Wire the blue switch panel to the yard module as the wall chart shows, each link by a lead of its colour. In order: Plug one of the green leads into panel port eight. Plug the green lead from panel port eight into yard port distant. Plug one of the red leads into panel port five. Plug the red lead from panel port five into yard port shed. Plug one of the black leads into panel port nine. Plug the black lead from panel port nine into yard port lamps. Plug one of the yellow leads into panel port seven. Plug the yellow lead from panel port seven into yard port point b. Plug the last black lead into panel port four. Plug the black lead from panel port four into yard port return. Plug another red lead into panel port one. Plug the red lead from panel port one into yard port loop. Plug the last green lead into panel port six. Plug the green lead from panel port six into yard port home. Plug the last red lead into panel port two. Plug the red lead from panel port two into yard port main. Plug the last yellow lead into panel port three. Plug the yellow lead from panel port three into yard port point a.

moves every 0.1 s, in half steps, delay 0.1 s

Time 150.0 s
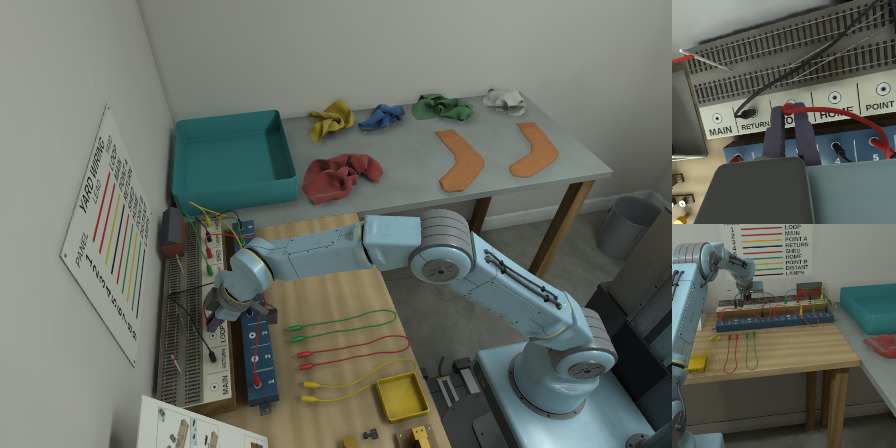C544 R433690367444581485477502597010e539625365

R500512500
R500510500
R500510500
R500512500
R500512500
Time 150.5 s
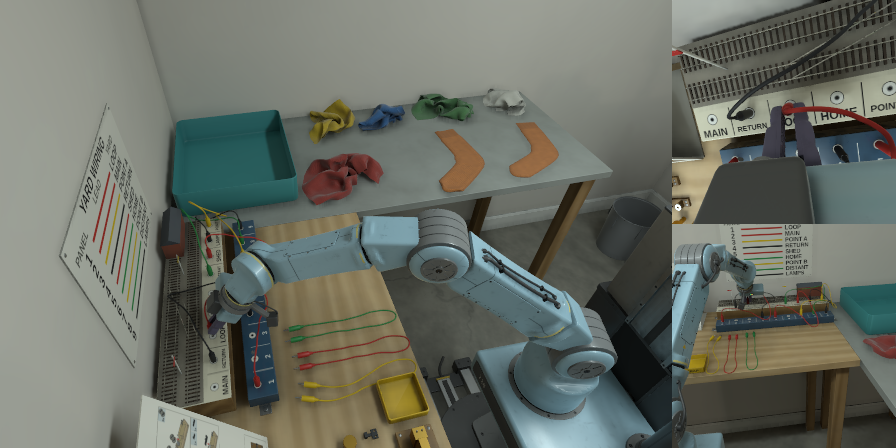C544 R433693367444581485477502597010e539626366

R502510499
R502512499499500498500
R500514500
R500514500
R502516499
